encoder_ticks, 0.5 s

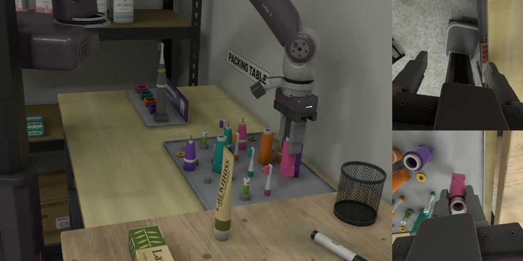R joints 107 64 13 61 1 42 -42, -87 -686 120, 1 -2 -100, -91 -41 0, 26. L joints -17 8 8 128 0 37 17, 333 102 327, 0 0 -100, 0 -100 0, 94. Torso joints 873. Base. Camera -1050 -503 549, 92 3 -39, 5 -100 5
3263,2771,2192,2744,2059,2523,1572,26,1855,2137,2136,3504,2048,2463,2241,94,873,0,0,2048

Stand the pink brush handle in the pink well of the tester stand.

3191,2528,2253,2965,2052,2490,1624,0,1854,2137,2136,3503,2048,2464,2242,94,873,0,0,2048
